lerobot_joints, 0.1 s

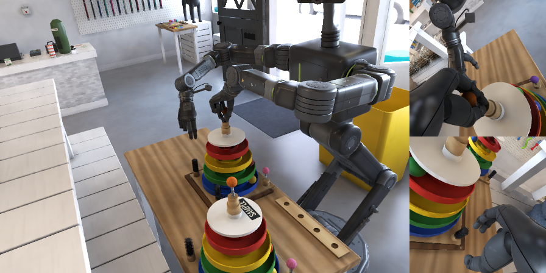R joints 92 64 -99 94 116 -52 -47, 478 -273 204, 0 0 -100, 40 92 0, 49, tips 15 15 124, 23 79 125, 6 79 125, -10 41 66, -21 39 60. L joints 101 16 -90 101 91 -54 12, 398 -110 316, 1 -1 -100, -25 97 -1, 0, tips 15 -39 124, 24 -50 125, 6 -50 124, -10 -42 56, -22 -42 51. Torso joints 295. Base. Camera 890 879 845, -33 -81 -48, -90 42 -10
{"right_j1.pos": 91.6, "right_j2.pos": 63.8, "right_j3.pos": -99.2, "right_j4.pos": 94.3, "right_j5.pos": 115.5, "right_j6.pos": -51.9, "right_j7.pos": -47.2, "right_grip.pos": 51, "right_thumb_x.pos": 15.1, "right_thumb_y.pos": 14.6, "right_thumb_z.pos": 124.4, "right_index_x.pos": 23.4, "right_index_y.pos": 78.7, "right_index_z.pos": 125.5, "right_middle_x.pos": 6.0, "right_middle_y.pos": 79.2, "right_middle_z.pos": 125.3, "right_ring_x.pos": -9.9, "right_ring_y.pos": 40.7, "right_ring_z.pos": 66.0, "right_little_x.pos": -21.0, "right_little_y.pos": 38.7, "right_little_z.pos": 59.5, "left_j1.pos": 100.6, "left_j2.pos": 16.2, "left_j3.pos": -89.7, "left_j4.pos": 100.9, "left_j5.pos": 91.0, "left_j6.pos": -54.3, "left_j7.pos": 11.6, "left_grip.pos": 0, "left_thumb_x.pos": 14.9, "left_thumb_y.pos": -38.6, "left_thumb_z.pos": 123.8, "left_index_x.pos": 23.6, "left_index_y.pos": -49.8, "left_index_z.pos": 125.2, "left_middle_x.pos": 6.3, "left_middle_y.pos": -49.8, "left_middle_z.pos": 124.0, "left_ring_x.pos": -9.8, "left_ring_y.pos": -41.8, "left_ring_z.pos": 56.2, "left_little_x.pos": -21.9, "left_little_y.pos": -41.7, "left_little_z.pos": 51.2, "t1.pos": 295.2, "forward.pos": 0.0, "left.pos": 0.0, "turn_left.pos": 0.0}

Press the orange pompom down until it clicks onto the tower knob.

{"right_j1.pos": 91.6, "right_j2.pos": 63.8, "right_j3.pos": -99.1, "right_j4.pos": 94.0, "right_j5.pos": 115.7, "right_j6.pos": -52.1, "right_j7.pos": -47.3, "right_grip.pos": 51, "right_thumb_x.pos": 15.2, "right_thumb_y.pos": 14.6, "right_thumb_z.pos": 124.3, "right_index_x.pos": 23.4, "right_index_y.pos": 78.2, "right_index_z.pos": 125.4, "right_middle_x.pos": 6.0, "right_middle_y.pos": 79.6, "right_middle_z.pos": 125.2, "right_ring_x.pos": -10.1, "right_ring_y.pos": 40.4, "right_ring_z.pos": 66.2, "right_little_x.pos": -21.4, "right_little_y.pos": 38.7, "right_little_z.pos": 59.7, "left_j1.pos": 98.6, "left_j2.pos": 16.3, "left_j3.pos": -91.4, "left_j4.pos": 101.3, "left_j5.pos": 89.0, "left_j6.pos": -52.9, "left_j7.pos": 11.9, "left_grip.pos": 0, "left_thumb_x.pos": 16.7, "left_thumb_y.pos": -50.0, "left_thumb_z.pos": 120.0, "left_index_x.pos": 22.2, "left_index_y.pos": -45.4, "left_index_z.pos": 123.6, "left_middle_x.pos": 6.1, "left_middle_y.pos": -46.1, "left_middle_z.pos": 122.1, "left_ring_x.pos": -9.8, "left_ring_y.pos": -42.8, "left_ring_z.pos": 55.6, "left_little_x.pos": -21.3, "left_little_y.pos": -41.0, "left_little_z.pos": 51.4, "t1.pos": 294.3, "forward.pos": -0.1, "left.pos": 0.1, "turn_left.pos": 0.0}
